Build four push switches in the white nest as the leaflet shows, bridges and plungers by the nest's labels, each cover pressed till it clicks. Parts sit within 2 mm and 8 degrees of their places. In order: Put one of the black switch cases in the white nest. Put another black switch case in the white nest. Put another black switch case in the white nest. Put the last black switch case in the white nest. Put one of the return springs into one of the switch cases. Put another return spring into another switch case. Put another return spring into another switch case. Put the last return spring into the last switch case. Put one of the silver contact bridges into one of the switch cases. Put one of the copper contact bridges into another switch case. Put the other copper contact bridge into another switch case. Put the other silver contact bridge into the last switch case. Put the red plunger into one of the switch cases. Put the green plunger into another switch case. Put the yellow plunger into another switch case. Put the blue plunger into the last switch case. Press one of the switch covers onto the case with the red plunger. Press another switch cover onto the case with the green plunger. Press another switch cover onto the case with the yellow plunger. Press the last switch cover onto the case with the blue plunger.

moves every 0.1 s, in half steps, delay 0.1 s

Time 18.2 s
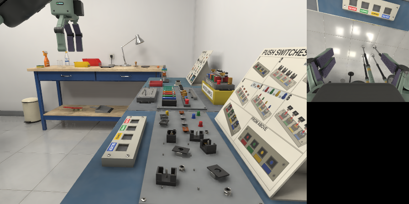C515 R441502398500600500512500401120e458479318

hold
B501502501
B505508502
B510516505
B515524507
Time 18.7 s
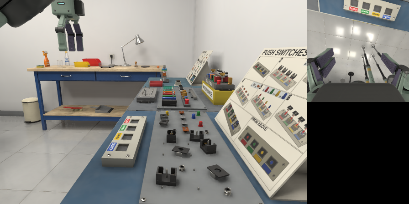C515 R442501400500600500512500401120e459479320

B519531509
B521535510
B523538512
B525539512
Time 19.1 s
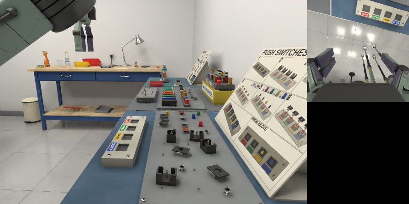C515 R446502418500600500515500401120e464479336

B525539512
B523537511
B521535511
B517529509
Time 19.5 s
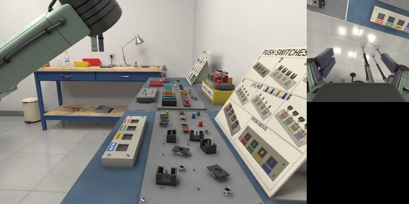C515 R450502439500600500519500402120e472479358

B513522507
B508513504
B504506502
hold
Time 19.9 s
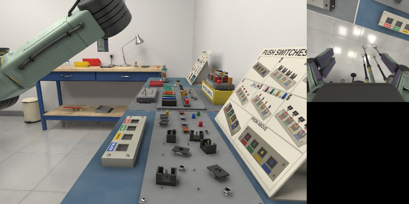C515 R452502451500600500520500402120e475479372

hold
hold
hold
R507500495500504500460
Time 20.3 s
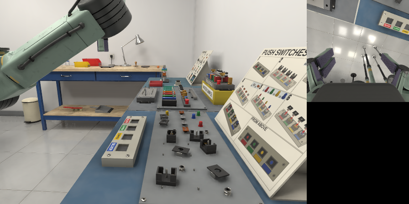C515 R452502450500600500520500402120e475479372

R518498485500512500460
R541496463500530500460
R566496443500546500460
R590498422500562500460
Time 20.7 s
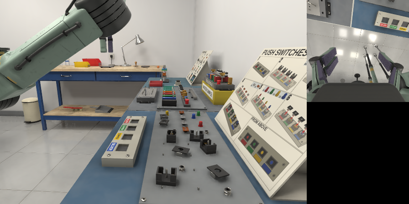C515 R458501445500600500506500400105e475479368

R600498412500568500460
R605500407500572500460
R607500407498576499467
R605506410498574499500
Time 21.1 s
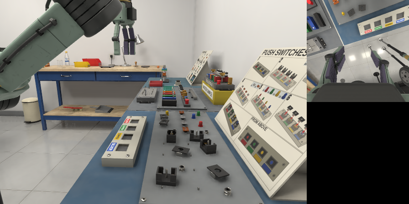C515 R479501427499600501457500410069e473480348

R609516408498574499500
R606540408498574499500e478510437
R607570407498576499500e481522436
R609604408498574499500e490540437
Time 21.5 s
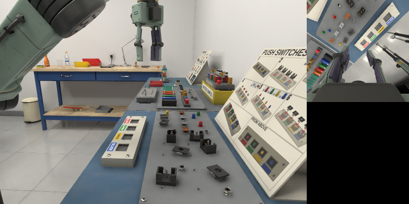C515 R501507407499600500416499446050e469482333

R605628410501572498500
R605644410501572498500
R597642417499568497500
R579622432498554499500
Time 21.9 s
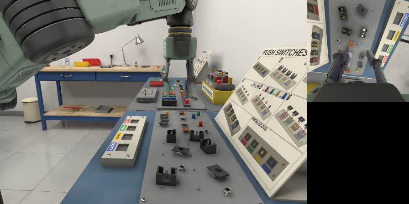C515 R523534388499600500400499496050e467492321

R554590457499536497500
R528554479499520497500
R511528492
R502508501
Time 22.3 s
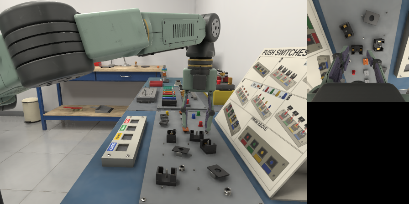C515 R533550380499600500402499520050e469501318

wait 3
R500500500
hold
hold
R502506501
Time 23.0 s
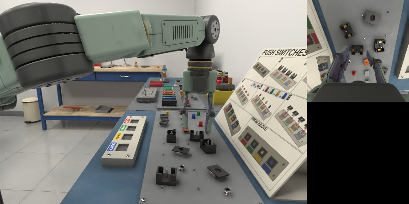C515 R533551380500600500402500519050e468501317

R502514501
R502520501
R502520501
R500514500
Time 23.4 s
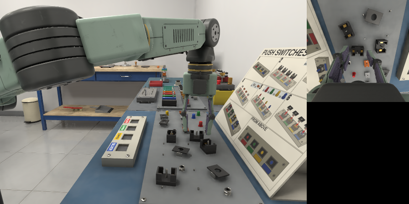C515 R533553380500600500402500519050e469502317

R500510500
hold
hold
R500500500500500500474
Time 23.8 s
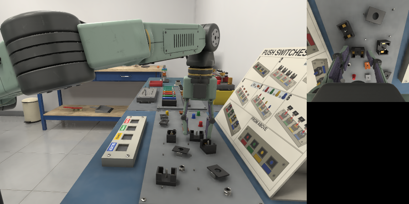C515 R533555380500600500402500519050e469503317

hold
hold
hold
hold
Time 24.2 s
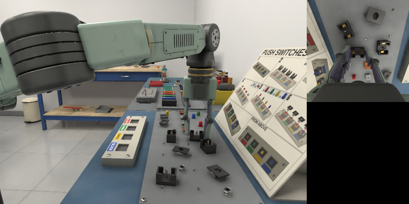C515 R533555380500600500402500519038e469503317

hold
hold
hold
hold
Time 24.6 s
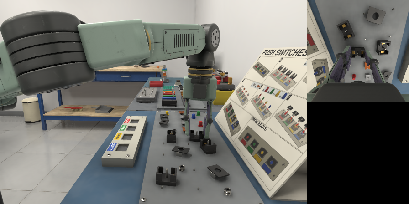C515 R533555380500600500402500519037e469503317

hold
R499488502
R496476503500496500500
R485464510500486500500
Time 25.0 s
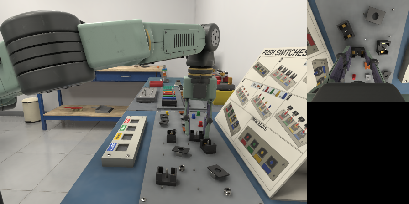C515 R533555380500600500402500519037e469503317

R470458517500470500500
R451468530500450500500
R436486540500434500500
R425500548499424502500
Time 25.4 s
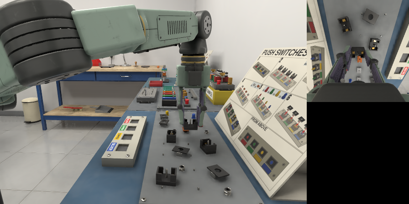C515 R529548382500600500400500504037e468500317

R424502549501420503500
R422504550501418503500
R423504548501420503500
R421508552500418500500
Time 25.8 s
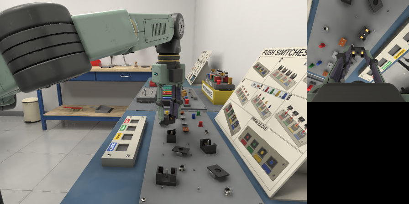C515 R512547393500600500417500445037e468502316

R421510552500418500500
R424510549501420503500e512502516
R429510545501426503500e506484517
R443508537501442503500e508488518
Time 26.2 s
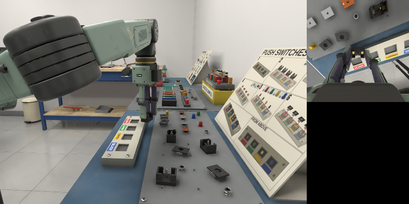C515 R495549404500600500461500408037e470504319

R461506524500462500500
R479506513502478501500
hold
R499500502499498502500
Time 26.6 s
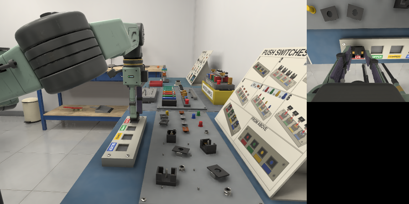C515 R486551410500600500493500400037e472503321

hold
R500500500
hold
hold
hold
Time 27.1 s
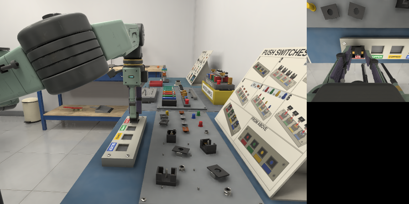C515 R486551410500600500494500400037e472503322

hold
R500504500
R501506498
R501510498
R500512500
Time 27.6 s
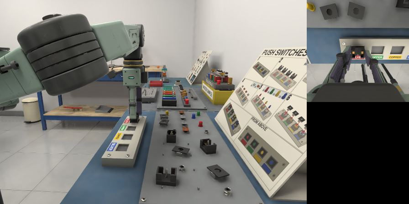C515 R486552410500600500493500400037e472503322

R500512500
R500510500
hold
R500502500
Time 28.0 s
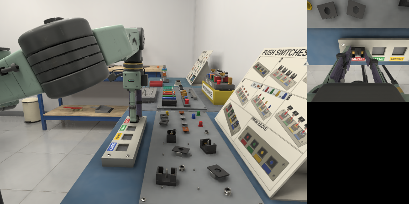C515 R486554410500600500494500400037e472505321

hold
hold
R502500501500500500514
R502500501500500500510
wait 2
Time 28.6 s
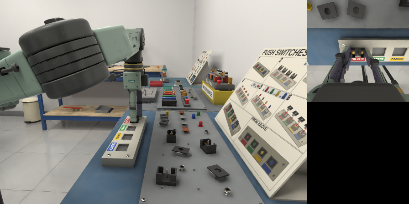C515 R486554410500600500493500400043e472505321

hold
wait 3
R500492500
R500484500
R501476498
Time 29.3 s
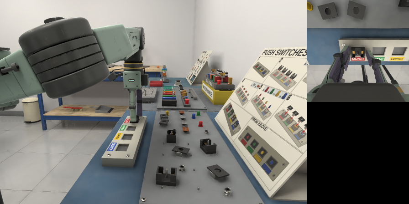C515 R486553410500600500493500400047e472504322

R504474493500500500503
R518482480500502500500
R538492461
R564502435500504500500
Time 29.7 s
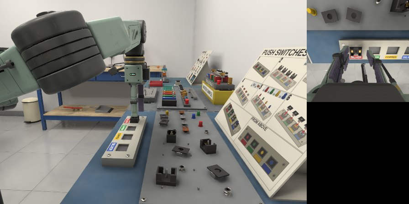C515 R489548407500600500493500400050e471503321

R582504411500506500500e462502449
R591506402500506500500e456482452
R590506404498506499500
R572506425
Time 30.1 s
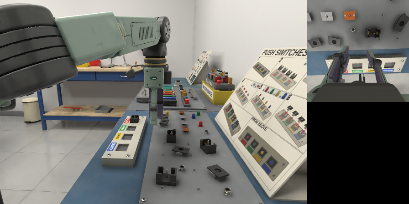C515 R506549389499600500489500401050e464503311

R550508448501504498500
R527504472
R510502490
R502500501498500499500
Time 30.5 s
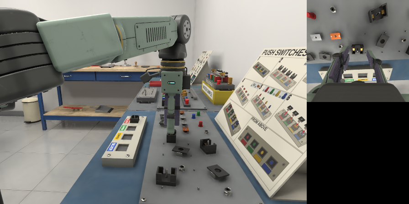C515 R515551379499600501487501401050e461505308

hold
hold
hold
hold
R500508500
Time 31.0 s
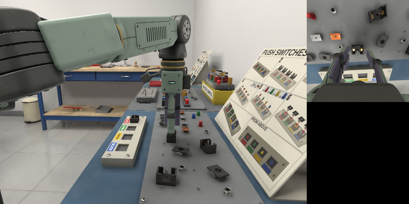C515 R515551379500600500487500401050e461504308

R500514500500498500500
R500520500
R500520500
R499514502
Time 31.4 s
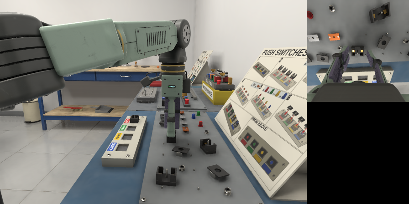C515 R515554379500600500488500401050e462506308

R499508502
R500504500
hold
hold
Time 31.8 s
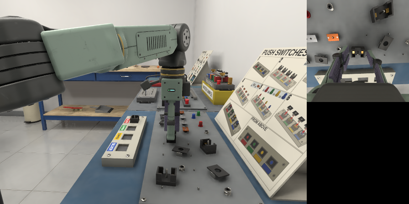C515 R515555379500600500488500401050e462507307

R500500500500500500474
hold
hold
hold
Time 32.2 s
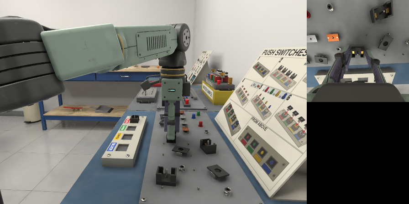C515 R515555379500600500488500401043e462507307

hold
hold
hold
hold
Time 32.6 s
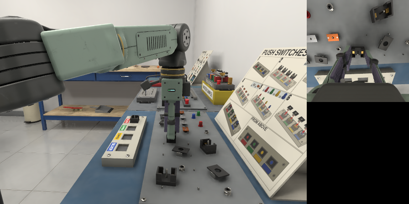C515 R515555379500600500488500401037e462507307

hold
hold
R499490502
R496480503
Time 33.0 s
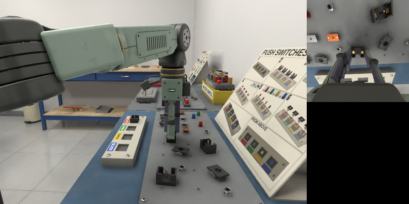C515 R515555379500600500488500401037e462507307

R481468510
R461466517500498500500
R435480530500496500500
R415494542500494500500
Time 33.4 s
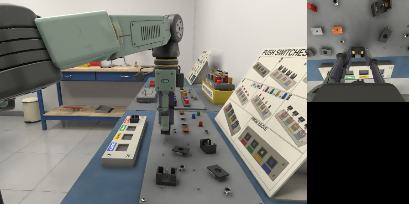C515 R511550381500600500488500401037e461504307

R403504546499494502500
R404506545501494503500
R423508535
R447506525501498503500
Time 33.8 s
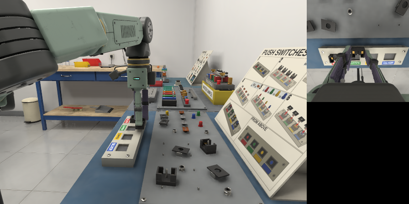C515 R492550390501600499492500400037e460501307

R472504514
hold
R499502502
hold
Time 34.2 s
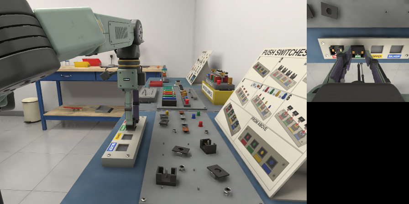C515 R485550394500600500493500400037e460501308

R500500500
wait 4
R500504500
R499506502
R499510502
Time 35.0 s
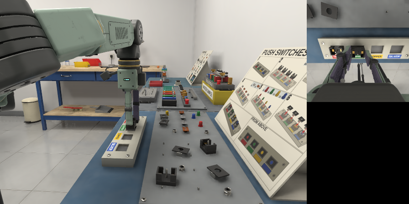C515 R485551394499600500493500400037e460501308

R500512500
R500512500
R500508500
R500504500
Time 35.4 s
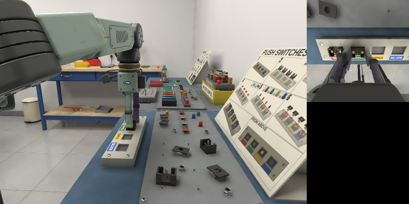C515 R485553394499600500493500400037e460502308

R500502500
R500502500
hold
hold
R500500500500500500514
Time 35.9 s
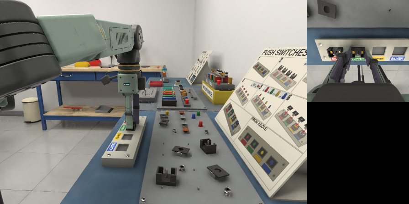C515 R485554394499600500493500400037e460502307

R500500500500500500510
hold
hold
hold
